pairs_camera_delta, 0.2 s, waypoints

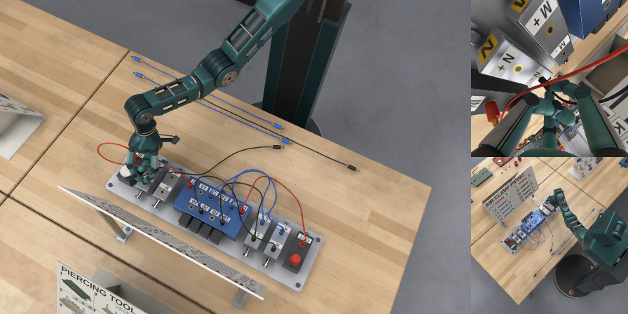R -280 61 1242, -13 92 36, -12 35 -93, 18, tips 0 29 107, 10 6 152, -10 6 152. Base. Camera 1233, 2 -44 -90

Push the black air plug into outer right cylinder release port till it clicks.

position x=+0 y=+0 z=-1 rotation rx=-0.1 ry=-0.1 rz=+0.0 grip=+11 thumb thumb_x=+0 thumb_y=+1 thumb_z=+0 index index_x=+7 index_y=+4 index_z=-1 middle middle_x=-7 middle_y=+4 middle_z=-1 | base forward=+0 left=+0 turn_left=+0.0
